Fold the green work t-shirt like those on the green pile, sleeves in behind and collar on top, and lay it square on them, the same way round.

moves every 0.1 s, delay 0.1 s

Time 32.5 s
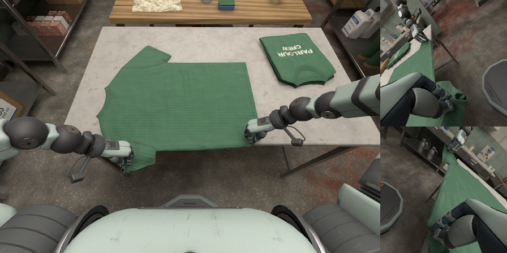C562 R556650312500599483402503521000t512528605i518539605m504542606r489539602e595540287 L447643288500599484406495466000t512469605i518457606m503458606r490461603e374564253 E500562

R500499491499499500500 L500499491499500501500
hold
R501500498
hold
hold
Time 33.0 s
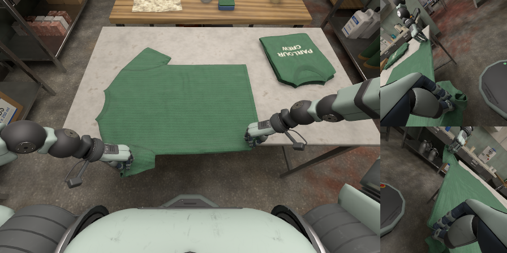C562 R556649308500598482402503521000t512528605i518539605m504542606r489539602e596540286 L447643285499598482406494467000t512469605i518457606m503458606r490461603e373566251 E500562

hold
hold
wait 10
R500496501499500500500 L500492502499501499500
R500493502497500500500 L500485506497501499500
R501491504496499500500 L500481510496502500500
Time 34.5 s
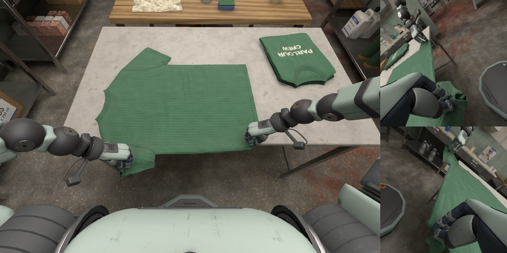C562 R556649309500598481402504520000t512528605i518540605m504542606r489539602e595539286 L447641286500598481406494468000t513469605i518457606m503458606r490461603e373565251 E500562

R501491506495498500500 L501479512495502500500
R501491508495498500500 L501478514495502499500
R500491509494499501500 L500477517494503499500
R500490510494499501500 L500476521494503499500
R500490511493498501500 L501477524493503499500
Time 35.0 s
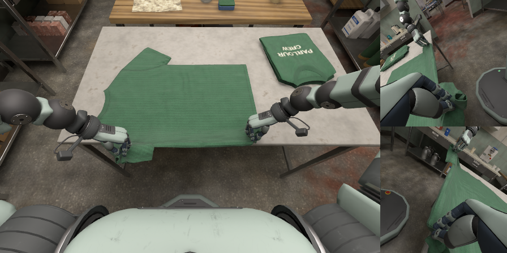C562 R556644312500596473402505518000t512528605i518540605m504542606r489539602e593538287 L447631293500596473404492472000t513469605i518457606m503458606r490461603e378554259 E500562

R500491512493498500500 L501479526493503499500
R500491513493498500500 L501480529493503499500
R501492514493498501500 L501483531493503499500
R500494515493498501500 L501485532493503498500
R500496515493498501500 L501489532493503498500
